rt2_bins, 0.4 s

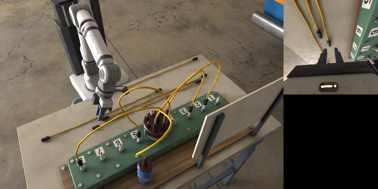R 518 -165 87, 1 -40 -92, 97 -21 10, 24. Base. Camera 1095 -310 867, -55 36 -76, 57 82 -3

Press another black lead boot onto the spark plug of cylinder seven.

0 123 110 98 115 148 149 198 128 128 128
